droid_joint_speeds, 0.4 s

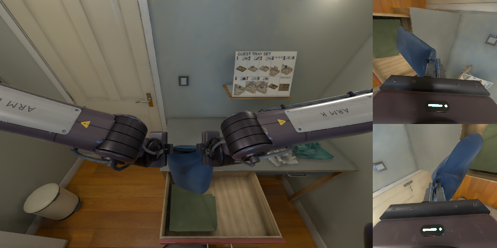R joints 116 36 -106 137 -70 -25 95, 442 -64 1232, 61 18 -77, -78 0 -62, 6. L joints 134 31 -124 139 -55 -21 99, 440 75 1231, 61 -17 -77, 79 0 62, 4. Torso joints 928. Base. Head 0 43. Camera 140 -1 1644, 73 0 -68, 0 -100 0

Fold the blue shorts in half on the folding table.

[-0.11, 0.01, -0.05, -0.03, 0.06, 0.00, -0.05, 0.94, -0.12, -0.02, -0.03, -0.04, 0.04, 0.01, -0.03, 0.95, 0.000, 0.000, 0.000, 0.000, 0.00, 0.00]
